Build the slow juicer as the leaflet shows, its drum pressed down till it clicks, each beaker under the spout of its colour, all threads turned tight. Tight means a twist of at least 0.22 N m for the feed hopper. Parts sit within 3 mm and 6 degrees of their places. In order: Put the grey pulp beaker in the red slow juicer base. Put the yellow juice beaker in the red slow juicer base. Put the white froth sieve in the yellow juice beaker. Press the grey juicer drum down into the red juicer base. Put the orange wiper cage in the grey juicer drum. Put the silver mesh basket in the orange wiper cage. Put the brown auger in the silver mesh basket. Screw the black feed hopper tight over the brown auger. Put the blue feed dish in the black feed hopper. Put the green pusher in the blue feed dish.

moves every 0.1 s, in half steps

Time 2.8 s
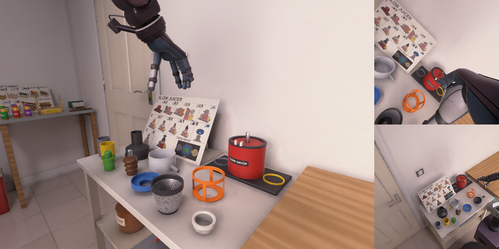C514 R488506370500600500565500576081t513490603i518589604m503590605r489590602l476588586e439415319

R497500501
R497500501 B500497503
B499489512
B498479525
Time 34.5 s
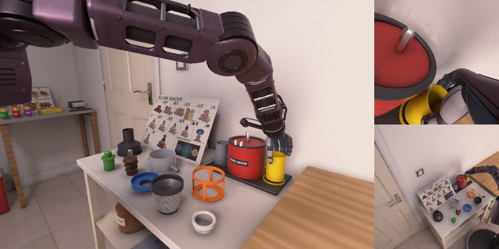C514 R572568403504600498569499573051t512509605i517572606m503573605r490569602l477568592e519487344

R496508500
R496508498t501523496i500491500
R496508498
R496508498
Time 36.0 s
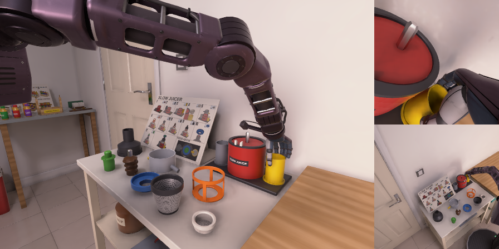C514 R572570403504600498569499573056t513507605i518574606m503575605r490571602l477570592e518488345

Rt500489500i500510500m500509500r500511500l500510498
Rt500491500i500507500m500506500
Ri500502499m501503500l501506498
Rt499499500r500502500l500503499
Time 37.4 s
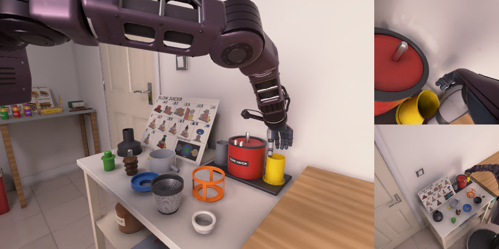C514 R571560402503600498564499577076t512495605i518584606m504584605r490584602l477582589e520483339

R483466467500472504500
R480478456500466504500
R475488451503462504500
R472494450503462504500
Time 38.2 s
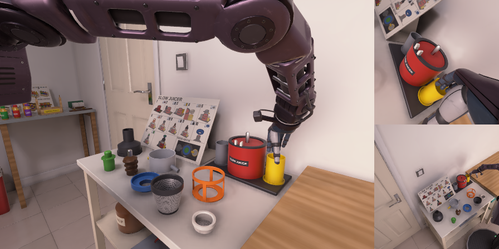C514 R562557384500600500521500598076t512495605i518584606m504584605r490584602l477583589e520479319

R466508456500464500500
R464510457499462502500
R462510460499462502500
R461510462500462500500
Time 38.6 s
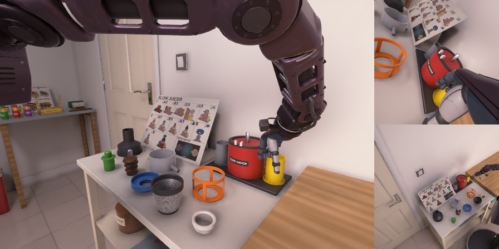C514 R554559373500600500490500599076t512495605i518584606m504584605r490584602l477583589e520477314

R461512462500464500500
R460514464500464500500
R456514467500464500500
R456514468499464502500
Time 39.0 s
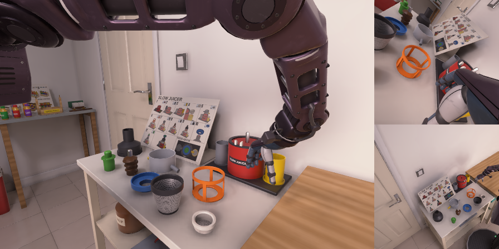C514 R547562367501600501467499594076t512495605i518584606m504584605r490584602l477583589e519476311

R455514470499464502500
R454514472498462499500
R453512474500462500500
R452512475500464500500
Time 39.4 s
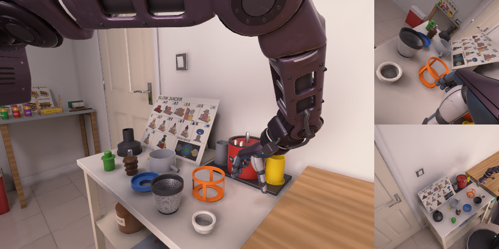C514 R537565360500600501442500582076t512495605i518584606m504584605r490584602l477583589e519475309

R451514477500464500500
R450514479497464501500
R448514483499464502500
R447512484500464500500
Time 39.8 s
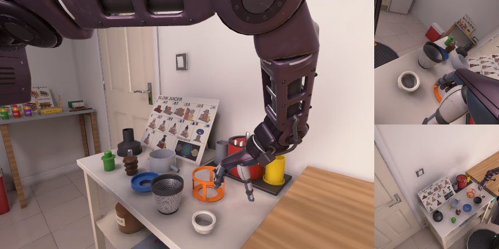C514 R527568355500600501423500563076t512495605i518584606m504584605r490584602l477583589e519475309

R447512484500464500500
R448512487500464500500
R447512489499464502500
R451512491497466501500
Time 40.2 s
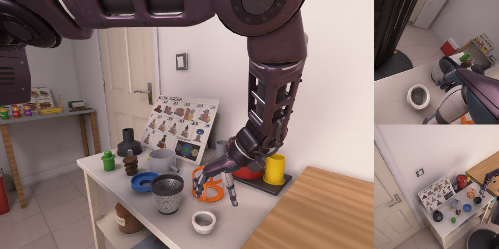C514 R514571352500600500407499537076t512495605i518584606m504584605r490584602l477583589e519476309

R456510493498470499500
R468506497500480500500
R477504497500486500500
R487502498500492500500
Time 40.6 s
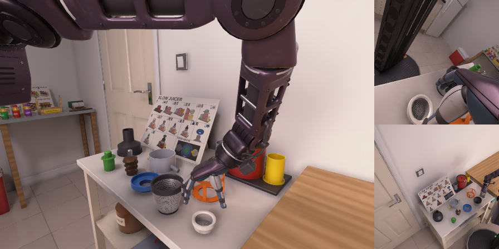C514 R508573351500600500403500523076t512495605i518584606m504584605r490584602l477583589e519476311

R493500501
hold
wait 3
R500500500
R502500501
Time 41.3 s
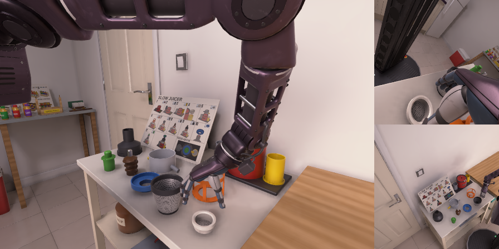C514 R508573351500600500403500523076t512495605i518584606m504584605r490584602l477583589e519477311

hold
R499500502
hold
R497500501
R497504501t500502500i500499500m500499500r500497500l500499501
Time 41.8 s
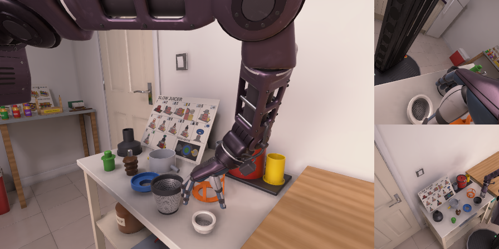C514 R509573351500600500403500523076t512495605i518584606m504584605r490584602l477583589e519477311

R497518501t500505501i500498500m500498500
R499534502t500502500m500499500
R499540502t500506501i500497500m500497500
R499540502t500499500i500501500m500499500
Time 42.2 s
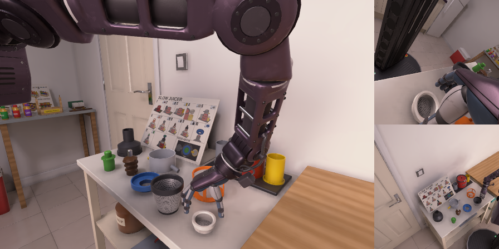C514 R509579351500600500403500523071t512499605i518581606m504582605r490581602l477581589e520480315

R497534501t500505500i500497500m500497500
R497526501t500496499i500501500m500499500
R499514502t500505500i500496500m500498500
Rt500496499i500501499m500501500l500501500
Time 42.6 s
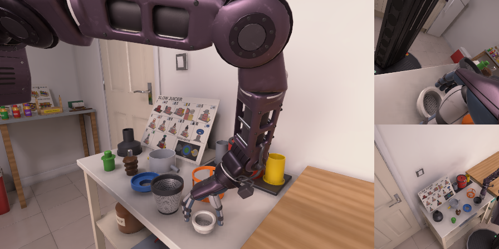C514 R509585351500600500403500523066t512501605i518579606m504580605r490581602l477581589e520484319

R498498499t500503500i500499500m500499500
Rt500497499m500499500r500498500l500497501
Rt500502499i500495500m500495500r500494500l500496502
Rt500502499i500496499m500495500l500495502
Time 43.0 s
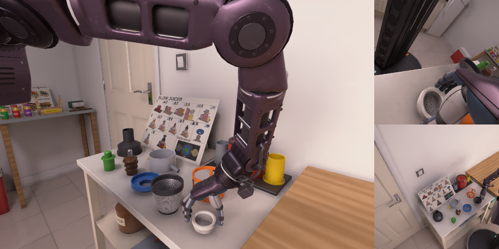C514 R509585351500600500403500523064t512501604i518577606m504578605r490578602l477577591e520484318

Rt500504500i500497500m500495500r500494500l500495501
Rt500506500i500495500m500495500r500494500l500495501
Rt500506500i500494500m500495500r500494500l500495500
Rt500505500i500496500m500495500r500495500l500495500
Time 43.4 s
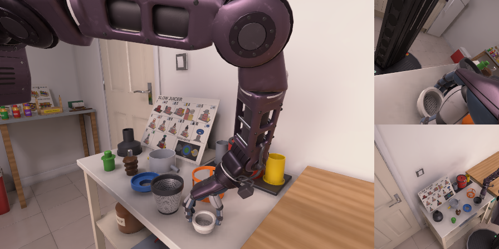C514 R509585351500600500403500523055t512505604i518572605m504572605r490570602l477571592e520484318

Rt500502500i499500500m500499500r500496500l500497500
Rt500510500i500497500m500499500
Rt501517499i500493500m500497500
Rt501520498i500490499m500495499
Rt501518498m500494499r500498500
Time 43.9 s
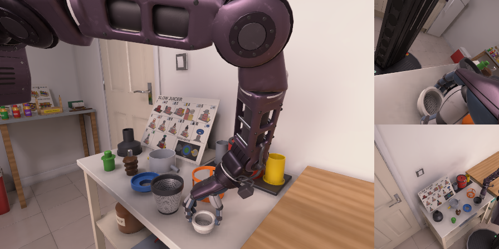C514 R509585351500600500403500523053t513507604i518572605m504573605r490568602l477569592e520484318

Rt501518498i500488499m500492499r500497500l500499500
hold
hold
R499480502
